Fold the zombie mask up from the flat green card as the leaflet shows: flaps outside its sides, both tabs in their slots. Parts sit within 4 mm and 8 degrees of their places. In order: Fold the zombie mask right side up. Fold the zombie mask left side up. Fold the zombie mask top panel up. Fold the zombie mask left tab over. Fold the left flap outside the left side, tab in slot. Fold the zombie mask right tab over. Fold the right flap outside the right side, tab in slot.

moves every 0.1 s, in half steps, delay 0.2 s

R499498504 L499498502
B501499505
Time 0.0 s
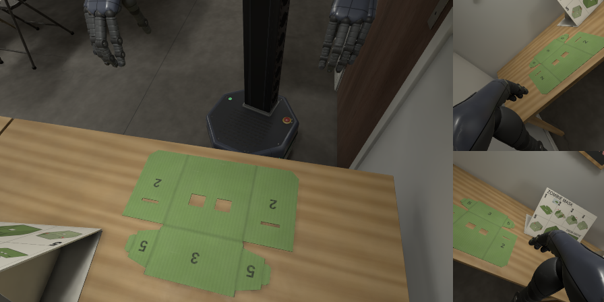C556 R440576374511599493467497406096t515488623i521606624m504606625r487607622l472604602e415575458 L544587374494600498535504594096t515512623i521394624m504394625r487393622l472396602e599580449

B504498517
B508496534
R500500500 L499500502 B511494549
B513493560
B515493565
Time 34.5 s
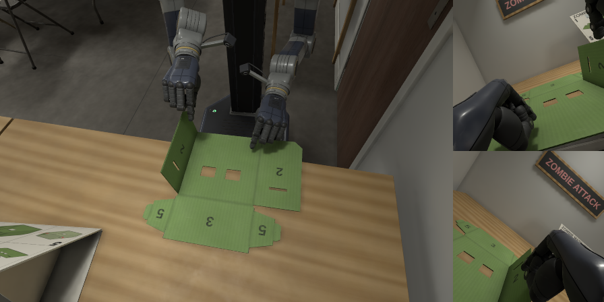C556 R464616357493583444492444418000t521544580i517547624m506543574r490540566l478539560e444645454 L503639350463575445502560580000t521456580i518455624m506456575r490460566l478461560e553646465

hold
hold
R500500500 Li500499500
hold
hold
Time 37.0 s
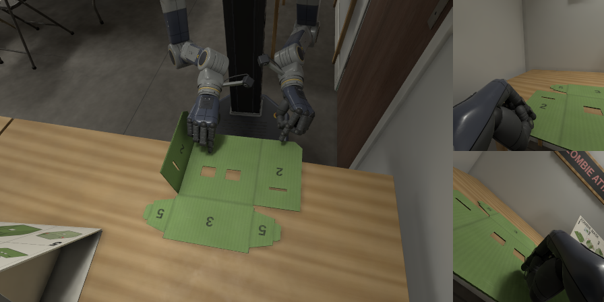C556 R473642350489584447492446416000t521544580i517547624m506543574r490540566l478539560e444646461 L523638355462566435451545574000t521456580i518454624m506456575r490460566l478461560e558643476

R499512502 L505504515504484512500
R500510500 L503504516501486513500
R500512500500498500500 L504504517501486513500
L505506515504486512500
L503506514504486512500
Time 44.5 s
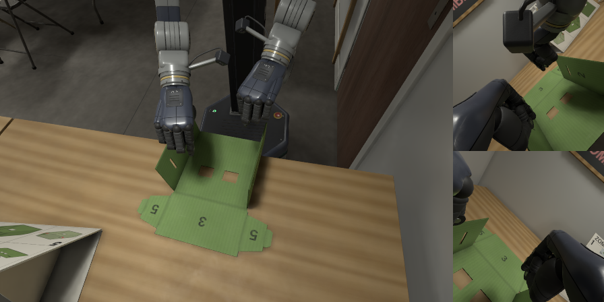C556 R465611327501594467506467406000t521544580i517547624m506543574r490540566l478539560e442626420 L496613348487597480555524580000t521456580i518453624m506456575r490460566l478461560e524633419

R497486492501498498500
hold
R501498503 L501498503499500502500
hold
hold
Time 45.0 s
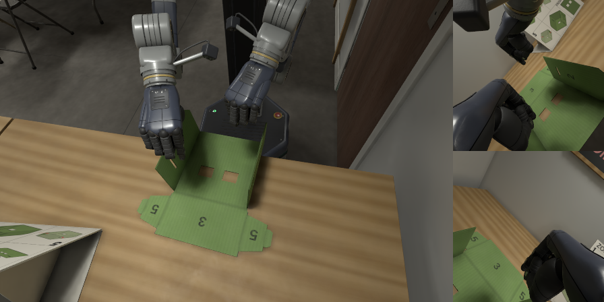C556 R464606323503595469508469405000t521544580i517547624m506543574r490540566l478539560e441621415 L493612348490599486559517579000t521456580i518453624m506456575r490460566l478461560e522630416

Rt500500505i499507502m500500502
Rt499495524i499520505m499503518r500499509l500499503 L501500503
Rt496474541i498542504m498522541r499505533l501497520
Rt495450536i503546500m498545544r497536552l498518544
Rt496451517i503534497m499553530r498563543l492553542
Rt498471502i502518497m500537510r498559519l493565519
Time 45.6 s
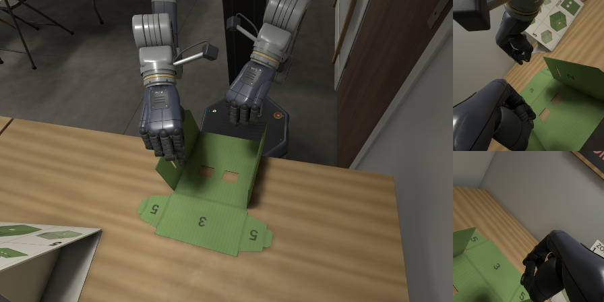C556 R464607323503595469508469405020t518530615i516576629m505554607r489540591l479535574e441621416 L493613348489598486559518579000t521456580i518453624m506456575r490460566l478461560e522630416

Rt499488498i503512497m500520501r499525502l497542499
Rt500495499m500510499r500511498l501518493
Rl501507496
Rl500504498 Li500498501
Rl500501500 Lt499500511i499488503m500500506r500500502
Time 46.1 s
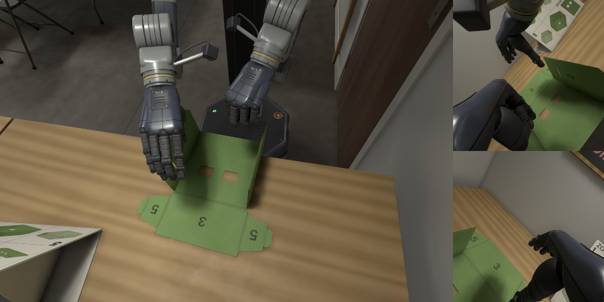C556 R464607323503595469508469405096t515489623i521605625m504604626r488601623l472600604e441621416 L493613348489598486559518579000t521456580i518453624m506456575r490460566l478461560e522630416

Rl500501500 Lt497510532i499471505m499492527r500503516l501502508
Lt495536542i502453501m498465545r498483544l500496532
Lt495553529i504454497m498442540r497451552l495468547
Lt497544510i502472495m499448520r498434534l496435531
Lt499522499i502487496m500473504r500456510l496446510
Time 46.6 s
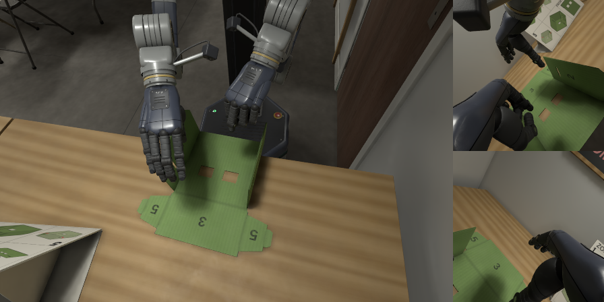C556 R464607323503595469508469405096t515488623i521606624m504606625r487606622l472604603e441621416 L493613348489598486559518579017t518467613i517424629m505447605r490461588l476465573e522630416

Lt500508499m500490500r500482499l497471496
Lm500496500r500491498l499491496
Lt500502500l499495497
Ll499496498
Lr500499500
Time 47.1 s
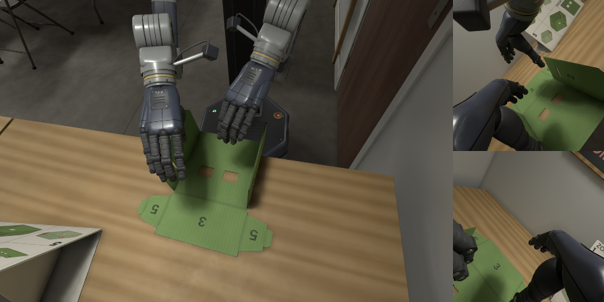C556 R464607323503595469508469405096t515488623i521606624m504606625r487606622l472604603e441621416 L493613348489598486559518579096t515512623i521395624m504395626r488397622l473399604e522630416

hold
R498498499502500501500t500513501i500489501m500491500r500492500l500493504 L496514500503504497500t500490502i500510502m500508500r500510500l500505503
R497496492504502501500t500516501i500485501m500488500r500488500l500490505 L485540499510510491500t500488502m500512500r500513500l501509505
R493492489t500514500i500487500m500488500r500489500l500490505 L480562497515514489500t500493501i500508501r500505500
R493494489502502501500t499512500i500489500m500488500r500489500l500489503 L475572497516516487500i500504500r500504500
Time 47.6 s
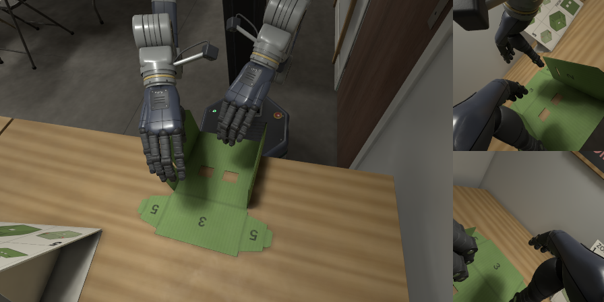C556 R464607323503595470508470405096t515491624i521602625m504604625r488604622l472602604e441620415 L493614348490599487560516578096t515510623i521397624m504396626r488396622l472397603e523630416

R493492489504502500500t499514500i500488500m500488500r500488500l500489502 L479574498513514488500r500502500
R493492489504502500500t500514500i500488500m500488500r500488500l500487500 L487572499
R494492487504502501500t500505500i500494500m500488500r500488500l500496500 L496564500503502499500t499500499
R492490486504502501500t500502500i500495500m500495500r500495500l500496500 L500554504i500501500
R493490485504502500500t500502500m500495500r500495500l500498500 L501542503t500490502i500505501m500503500
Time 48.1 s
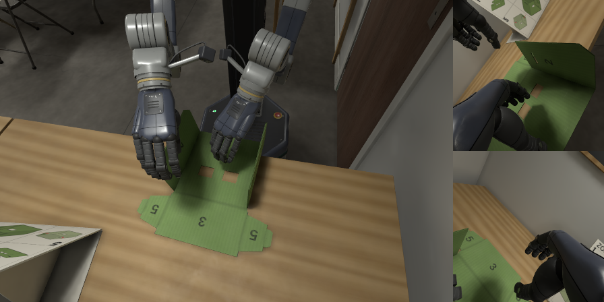C556 R462605319502596473506473404051t515515624i521580625m504583625r488584622l472582609e441616412 L488633347500600500569501572082t515503625i521407625m504406626r488405621l473406608e524633419

R491490484504504500500t500499500i500499500m500499500 L499530502t500497500i500501500m500501500
R490490481506504500500t501508499i500496499m500497499 L499520502t500491501i500504501m500502500
R490490481506504502500t500502500i500499500m500499500 L501516503t500486500i500507500m500503500
R490492481506502502500t500508499i500495500m500498500 L503518503496500500500t500503499i500497499m500498500
R490492481504502500500t500498500i500501500m500500501 L502518505489500502500t500504499i500495499m500497500
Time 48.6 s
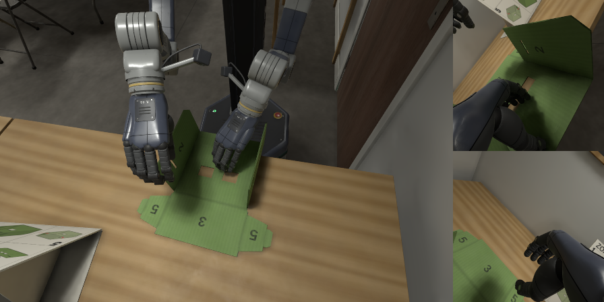C556 R459603315501598478504478403041t515518624i521575625m504575625r488576622l472577609e442610408 L488643347499600500569501572074t515498625i521409626m504408625r488405621l473406608e527636424

R492492482504502500500 L503518508479500505500i500493499
R493492485504502501500t500496501 L505516510470500506500t500504499i500497500m500496501
R494492487504502501500 L505516510466500506500m500495501
R494494487503504499500 L505516510465500508500i500501500m500494501
R494494487503504499500 L505516510465502508500
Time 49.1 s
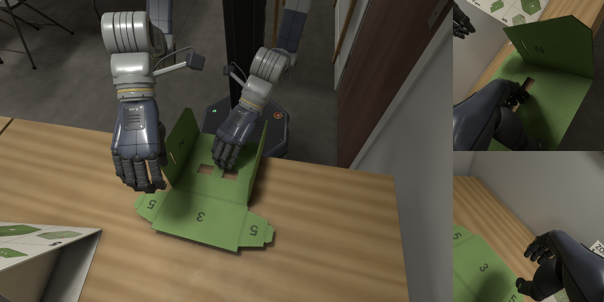C556 R457601310500599483502483401039t515520624i521574625m504575626r488575622l472577609e442602404 L487642348496599484569515571077t515499624i521405625m504409625r488405621l473406608e531641431

R494494487504502501500 L505516508465502508500t501503500m500494501
R495506490 L503518508467500509500t501504500m500494501
R498530495 L504518506469500508500
R498548499 L503518503479500505500
R500552500 L503516499490500503500m499495500
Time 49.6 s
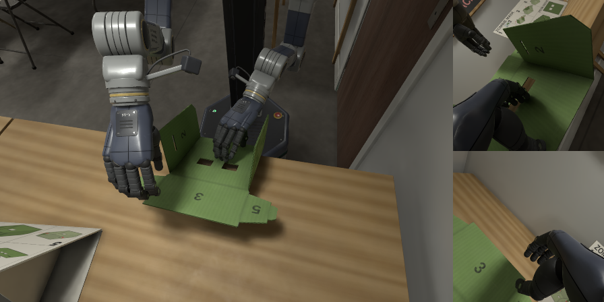C556 R455601307499599486500486401040t515519625i521574625m504575626r488575622l472577609e442599402 L488641350488586450566545560078t515500624i521406625m504406625r488405621l473406608e544647451

R500546500 L501516496
R500536500
R501514509 Lt501505499
R505492526498500499500 Lt501505500m500498501
R509478533494500500500
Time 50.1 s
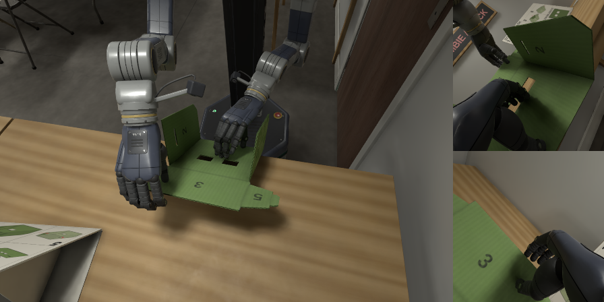C556 R455612307499599486500486401040t515519625i521574625m504575626r488575622l472577609e442605405 L488641350486582444566550557080t515500624i521406625m504404625r488405621l473406608e545647454

R509476531494500500500 Lm500499501
R507482522496500500500
Lt500496500i500503500m500501500
Ri500496501 Lt500487501i500506501m500503500
Ri500495501 Lt500478501i500510501m500505500
